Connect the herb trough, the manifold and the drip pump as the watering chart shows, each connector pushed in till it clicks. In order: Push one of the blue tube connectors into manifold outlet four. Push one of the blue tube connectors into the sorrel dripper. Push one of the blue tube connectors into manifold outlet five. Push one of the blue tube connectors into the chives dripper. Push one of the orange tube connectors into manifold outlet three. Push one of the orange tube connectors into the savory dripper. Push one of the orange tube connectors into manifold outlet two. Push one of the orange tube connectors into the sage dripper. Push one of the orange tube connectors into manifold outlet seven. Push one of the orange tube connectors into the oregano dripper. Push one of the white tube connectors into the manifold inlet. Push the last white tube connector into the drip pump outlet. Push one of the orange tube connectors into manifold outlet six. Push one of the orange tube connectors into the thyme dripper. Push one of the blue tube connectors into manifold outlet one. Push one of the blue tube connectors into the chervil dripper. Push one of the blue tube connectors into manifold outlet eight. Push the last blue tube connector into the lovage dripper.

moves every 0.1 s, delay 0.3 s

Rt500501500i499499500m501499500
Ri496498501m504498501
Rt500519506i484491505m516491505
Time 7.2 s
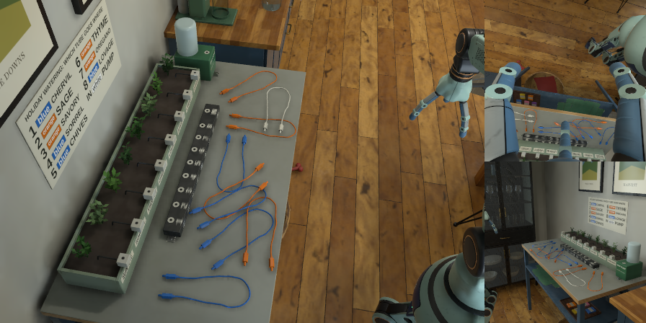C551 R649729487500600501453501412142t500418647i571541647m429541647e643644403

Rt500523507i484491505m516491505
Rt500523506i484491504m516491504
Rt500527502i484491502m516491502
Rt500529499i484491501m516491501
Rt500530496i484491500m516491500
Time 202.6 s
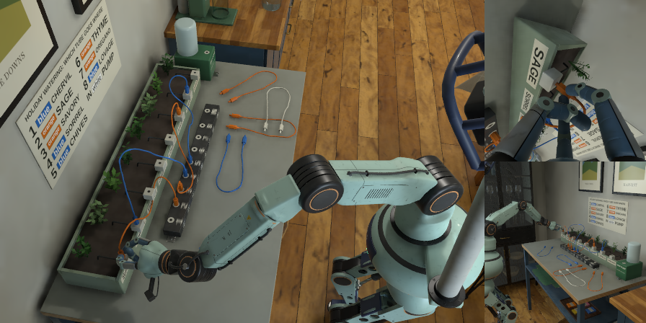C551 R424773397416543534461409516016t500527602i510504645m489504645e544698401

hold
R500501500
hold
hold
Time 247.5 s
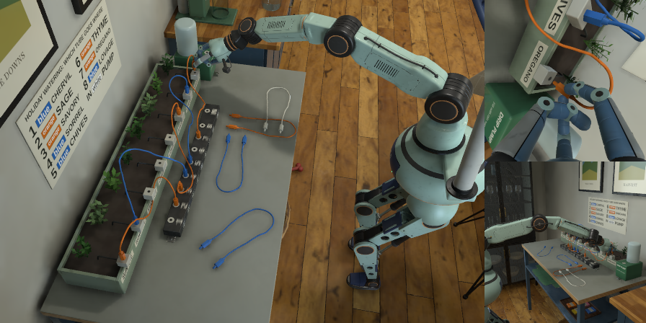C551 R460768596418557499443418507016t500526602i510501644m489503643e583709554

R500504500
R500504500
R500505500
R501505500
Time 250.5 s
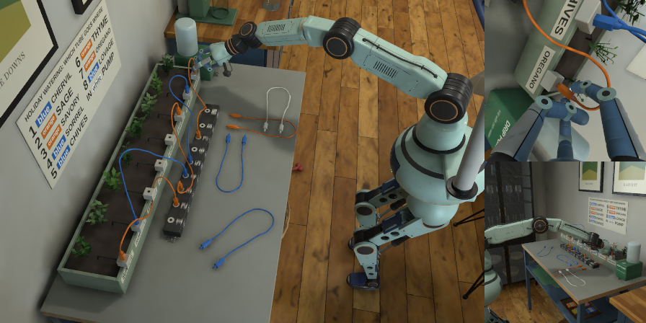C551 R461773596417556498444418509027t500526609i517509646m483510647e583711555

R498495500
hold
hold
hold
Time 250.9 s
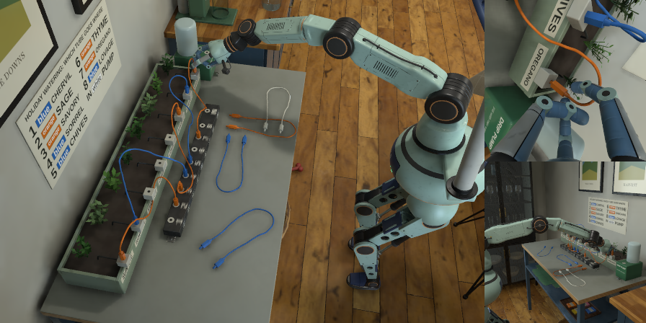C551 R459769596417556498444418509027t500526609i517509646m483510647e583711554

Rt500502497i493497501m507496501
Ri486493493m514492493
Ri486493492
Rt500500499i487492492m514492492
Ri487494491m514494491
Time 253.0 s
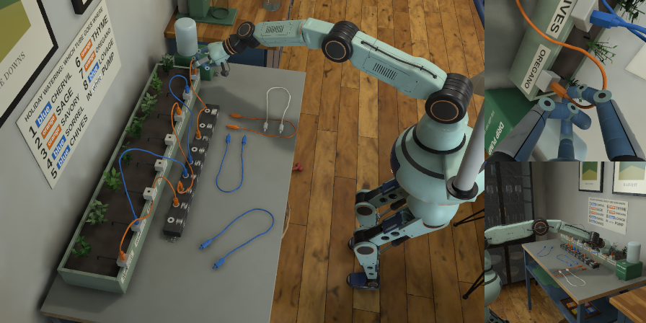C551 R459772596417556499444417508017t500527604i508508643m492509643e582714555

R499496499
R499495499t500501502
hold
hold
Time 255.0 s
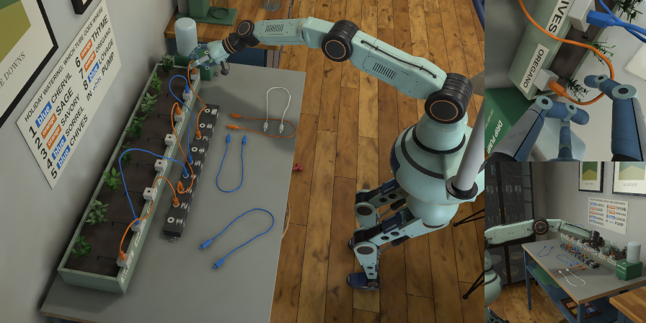C551 R458771596418557498443418509059t500526610i537521646m462522647e582713554

R518486500499501499500
R531485494493506494500
R541490487487511489500
R541497483484513486500
R537505483483514484500
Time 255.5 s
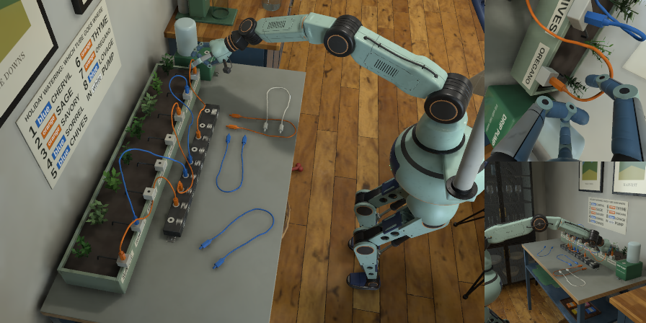C551 R462768596418557498443418510060t500526609i538522646m462522646e584706554

R533509483482515483500
R533510482481516482500
R536511481480517481500
R540511480478518480500
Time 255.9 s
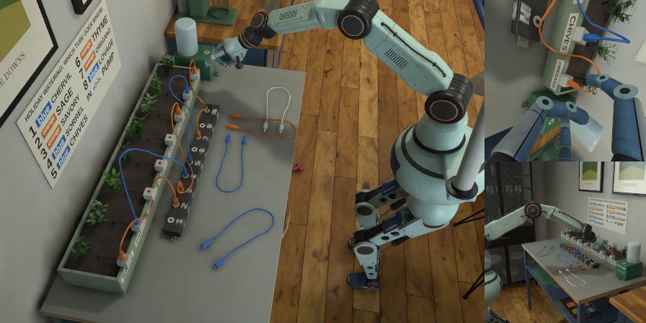C551 R479767590429570499434434537060t500526610i539522646m462522646e591688549

R542512479477519479500
R542513479477520478500
R542513479476520478500
R542513479476520478500
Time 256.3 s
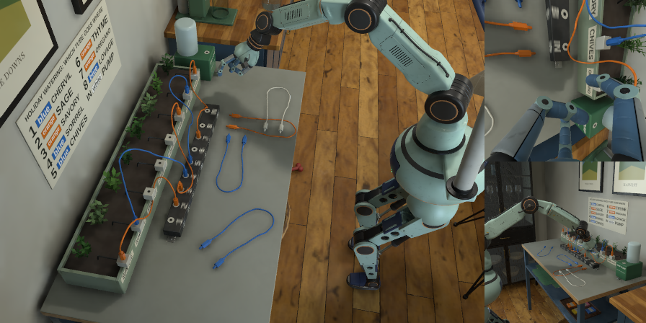C551 R495772581448585491435468569061t500526609i539522646m462522646e594681547

R542513480476519479500
R543514480476519479500
R543514480476519479500
R542516480477519479500
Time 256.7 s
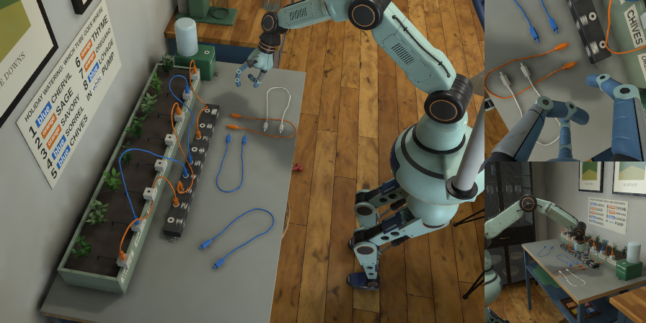C551 R514777572470591472457513589061t500526609i539522646m462522646e596679548

R539525480478518480500
R532532482481515483500
R519531487489509490500
R507524494
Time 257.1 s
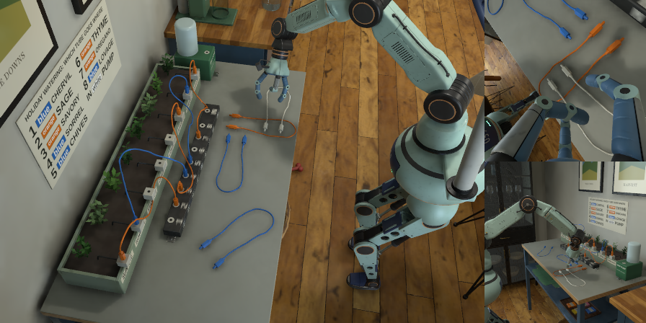C551 R533783562485584447493552585061t500526609i539522646m462522646e598680552

R501513497499500499500
hold
hold
hold
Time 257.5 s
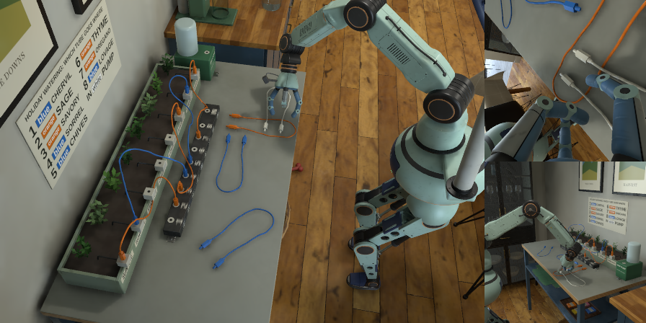C551 R542796556488575435514566574061t500526609i539522646m462522646e596687557

Ri490495500m509495500
Ri493496503m507496503
Ri493496502m507496502
Ri492495501m508496501
Ri490494500m510494500
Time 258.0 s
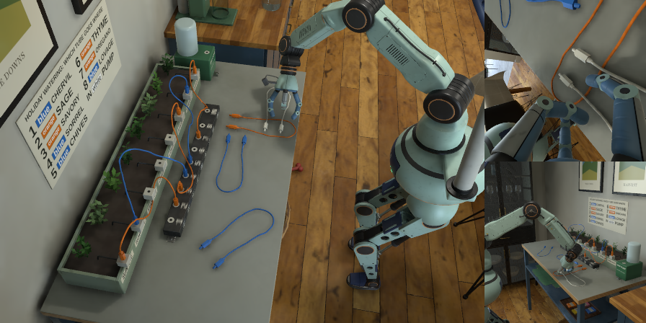C551 R542796556489575435514566574058t500526610i537522647m463521647e595688557

Ri490494499m510494499
Ri490494499m510494499
Ri491495498m509495498
hold
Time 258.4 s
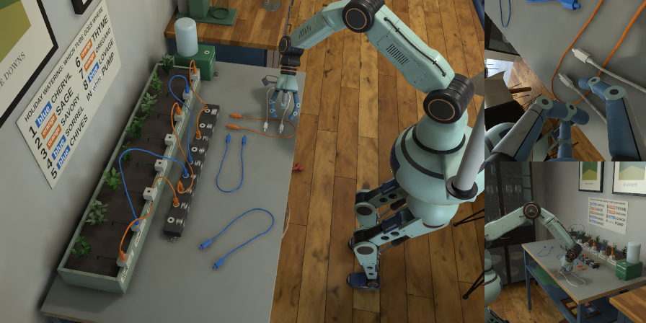C551 R542796556489575435514566574043t500526609i527516648m473516648e595688557

hold
R500501500
R500502498
R499503496
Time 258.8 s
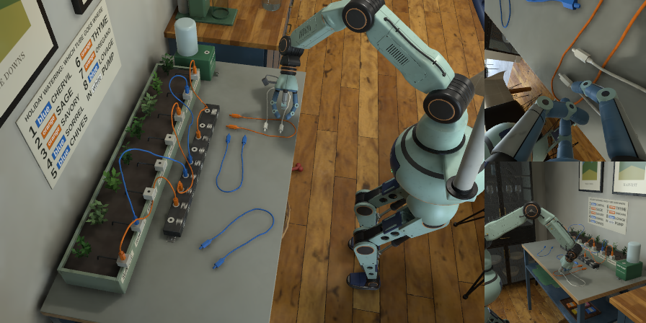C551 R542796556489575435514566574027t500526609i517510647m484510647e595688557

R499503495501500500500
R499503496
R499503496
R499503495
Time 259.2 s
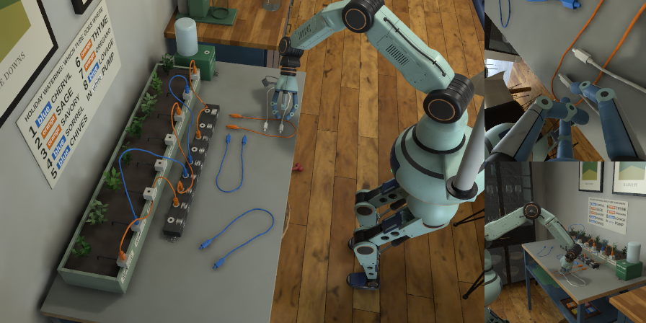C551 R542797555489575435514566574025t500526609i515509647m485509647e595688557

R499503495
R499503495
R499503496
R499503496501499500500
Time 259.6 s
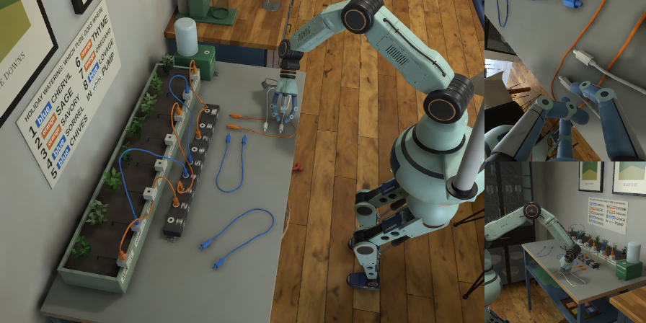C551 R541799553489576435514566574025t500526609i515509647m485509647e594688556

R499503496
R499503495
R499503496
R499503498
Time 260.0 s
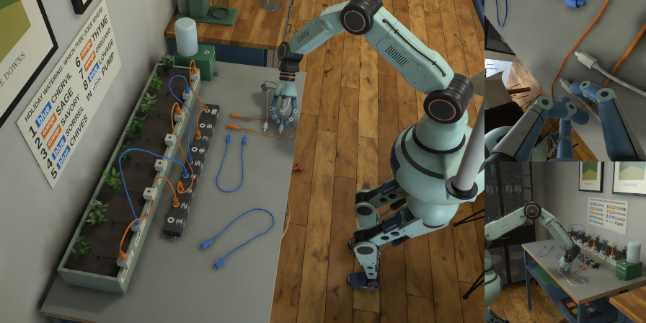C551 R541800551489576436513565575025t500526610i515509647m485509647e594689555

R500503499
R500504499
R500504500
R500503500
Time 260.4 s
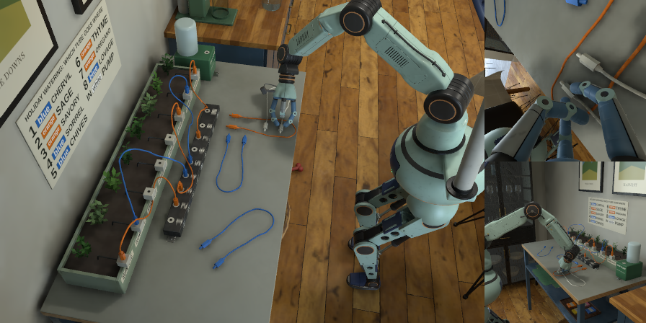C551 R541801549489576436513565575025t500526609i515509647m485509647e593689554

R500503500
R500504500
R500504500
R500500500
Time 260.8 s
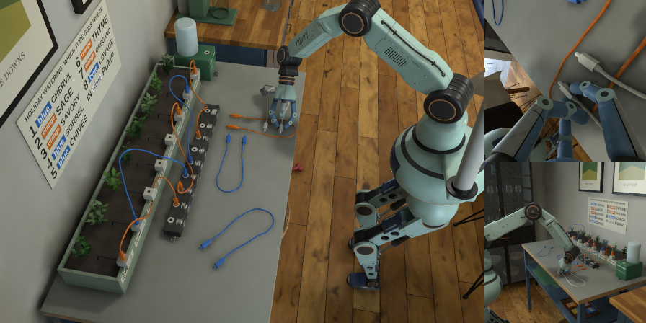C551 R541803549489576436513565575025t500526610i515509647m485509647e592690554

Ri499501501m501501501
Ri499502501m501502501
Ri500501500
Ri500501500
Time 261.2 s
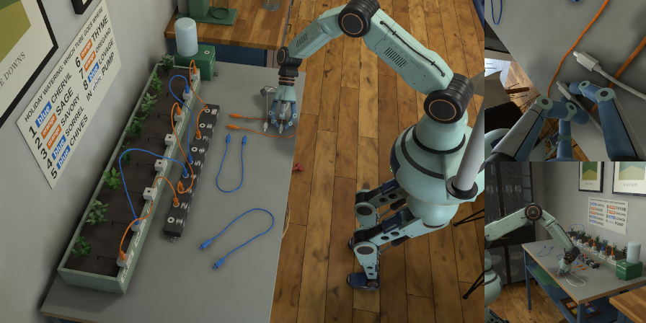C551 R541804549489576436513565575024t500526609i515508646m485508646e592691555

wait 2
Rt500501497i496499500m504499500
Ri486492492m514492492
Rt500501497
Ri488495493m512495493
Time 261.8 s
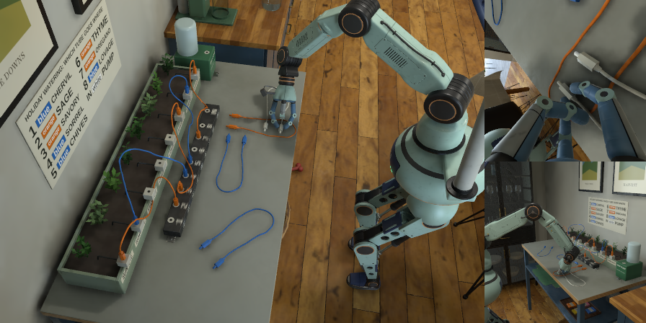C551 R541803549489576436513565575024t500526609i515509647m485509647e592691555

Ri490500496m510500496
Ri491501497m509501497
hold
hold
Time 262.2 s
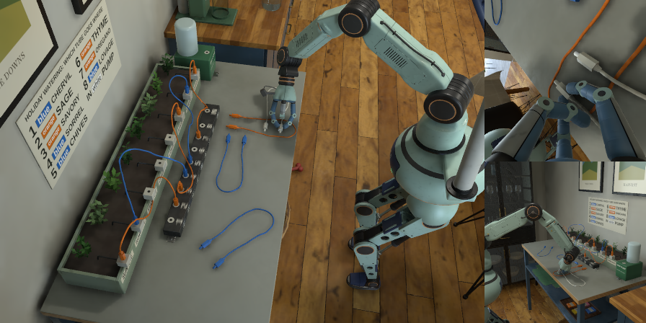C551 R541804549489576436513565575020t500527606i513503645m487503645e592691555

hold
Rt500499497i485495492m515495492
hold
Rt500500499
Ri486497493m514497493
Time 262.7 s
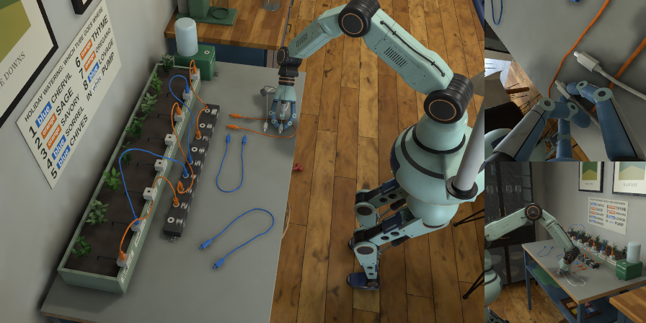C551 R541804549489576436513565575020t500527606i513504645m487505646e592691555

Ri486498493m514498493
Rt500500501
hold
hold
hold
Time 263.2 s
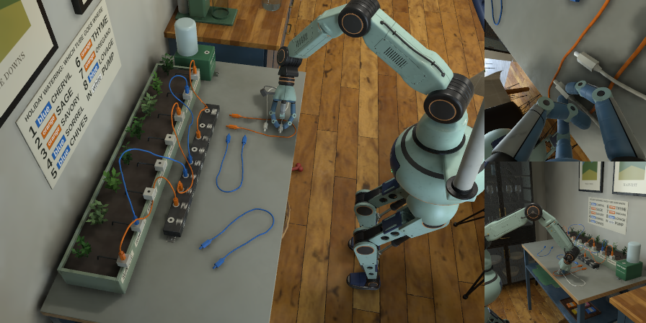C551 R541804549489576436513565575019t500527604i513502645m488502645e592691555

R500487500501500501500t500499497
R500471501502501503500t500500498
R500453505504501506500
R501441510506501509500
R502434515507502511500t500500501
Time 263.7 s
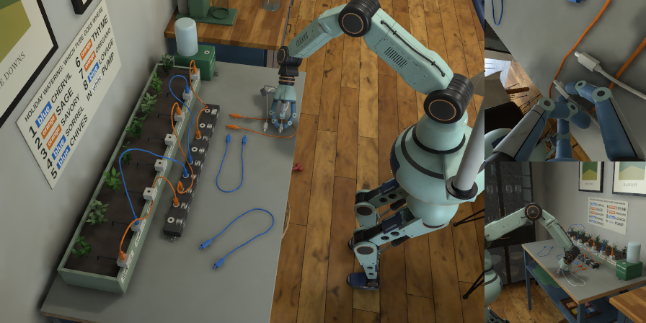C551 R541802549489576436513565575019t500527604i513502645m488502645e593689554

R502434517507502511500
R501434518508502512500
R501436518509501513500
R501435518510501513500
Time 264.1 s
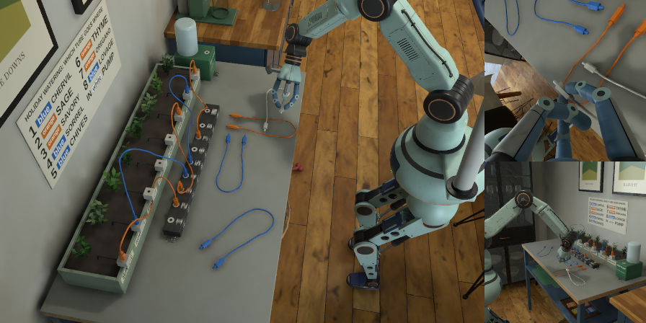C551 R541778553477579443507559580019t500527603i513502645m488502645e605670548

R501436518511502513500
R501435519511502513500
R501436518512501513500
R500435519513501513500
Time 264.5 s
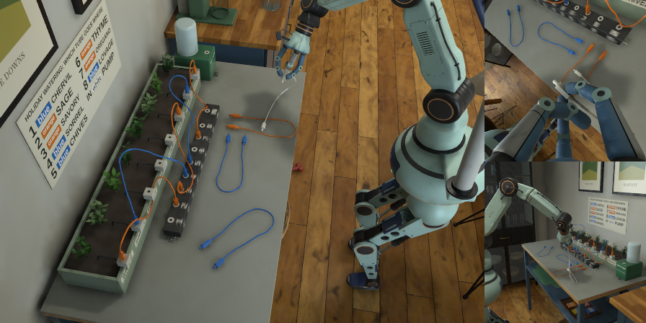C551 R541749562460580455499548588019t500527604i513502644m488502645e620655539

R500437518513501513500
R501436518513501513500
R501436519513501513500
R500436519514501512500
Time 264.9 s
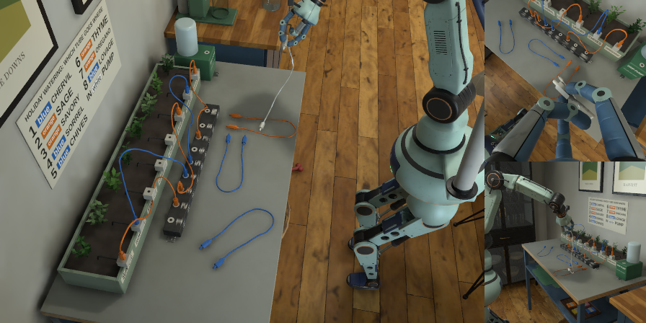C551 R541720570444578471493530595019t500527604i513502644m488502645e634646529

R500436518514501512500
R500436515515501512500
R499439509515499512500
R495456485512494510500
